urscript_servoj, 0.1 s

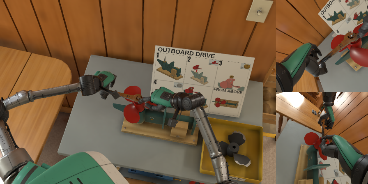R joints 77 29 -56 86 95 -70 -33, 539 12 223, 3 20 -98, 15 97 20, 0, tips 32 78 94, 29 109 122, 6 41 64, -10 38 59, -22 37 55. L joints 117 62 -105 115 66 -66 59, 542 218 212, 3 1 -100, -100 -1 -3, 15, tips 18 -25 107, 17 -67 108, 6 -43 74, -10 -40 66, -22 -39 60. Torso joints 228. Base. Camera -72 -208 1417, 47 22 -86, 42 -91 -1
servoj([1.3499, 0.5063, -0.9810, 1.5028, 1.6651, -1.2143, -0.5846]) # right
rq_move(255) # right
set_thumb([0.032, 0.078, 0.094]) # right
set_index([0.029, 0.109, 0.122]) # right
set_middle([0.006, 0.041, 0.064]) # right
set_ring([-0.010, 0.038, 0.059]) # right
set_little([-0.022, 0.037, 0.055]) # right
servoj([2.0348, 1.0897, -1.8262, 2.0014, 1.1460, -1.1505, 1.0337]) # left
rq_move(216) # left
set_thumb([0.018, -0.025, 0.107]) # left
set_index([0.017, -0.067, 0.108]) # left
set_middle([0.006, -0.043, 0.074]) # left
set_ring([-0.010, -0.040, 0.066]) # left
set_little([-0.022, -0.039, 0.060]) # left
set_torso([0.228])
set_base([0.000, 0.000, 0.0000])

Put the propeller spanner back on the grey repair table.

servoj([1.3568, 0.4931, -1.0006, 1.4817, 1.6492, -1.2286, -0.5846]) # right
rq_move(254) # right
set_thumb([0.033, 0.078, 0.094]) # right
set_index([0.027, 0.096, 0.125]) # right
set_little([-0.022, 0.038, 0.055]) # right
servoj([2.0330, 1.0748, -1.8251, 1.9872, 1.1387, -1.1631, 1.0591]) # left
rq_move(254) # left
set_thumb([0.017, -0.034, 0.102]) # left
set_middle([0.006, -0.044, 0.074]) # left
set_little([-0.021, -0.039, 0.060]) # left
